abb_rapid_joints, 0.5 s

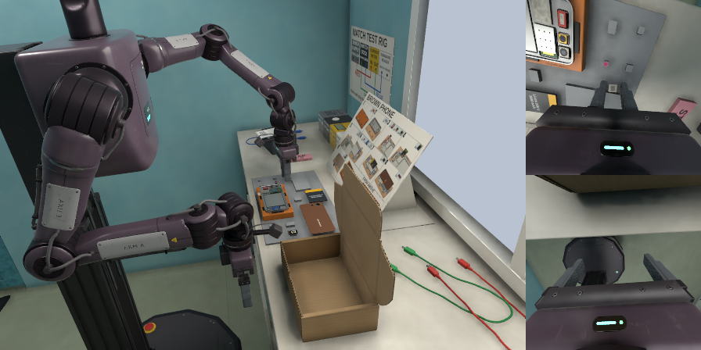R joints -30 -1 -2 124 -22 -94 23, 292 -185 753, 0 0 -100, 0 -100 0, 110. L joints 93 40 -126 87 -56 4 -38, 498 257 785, 0 0 -100, -9 100 0, 25. Torso joints 727. Base. Camera 276 -855 1395, 11 88 -47, 98 -17 -8
T_ROB_R: MoveAbsJ [-30.4,-0.6,-1.9,124.2,-21.9,-94.0,23.2], vmax, fine, tool0;
T_ROB_R: g_MoveTo 110.0;
T_ROB_L: MoveAbsJ [92.9,40.5,-125.9,87.4,-55.9,3.8,-37.7], vmax, fine, tool0;
T_ROB_L: g_MoveTo 25.0;
Set_torso [726.7];
Set_base [0.0,0.0,0.0];

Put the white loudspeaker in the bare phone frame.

T_ROB_L: MoveAbsJ [92.3,40.1,-126.0,86.9,-55.4,3.6,-37.7], vmax, fine, tool0;
T_ROB_L: g_MoveTo 24.9;
Set_base [-0.1,0.1,0.0];
